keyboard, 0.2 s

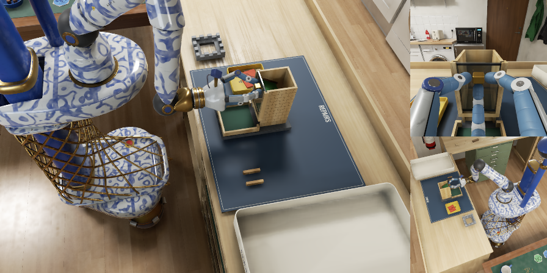R 146 765 654, 98 1 19, 16 50 -85, 18, tips 0 -21 146, 18 10 146, -8 4 145. Base. Camera 1769, 1 84 54, 100 -1 0

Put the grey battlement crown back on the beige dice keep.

> a25 r3 s4 k1 q1 j2 z34 thumb 0 -12 1 index 11 7 1 middle -17 10 1
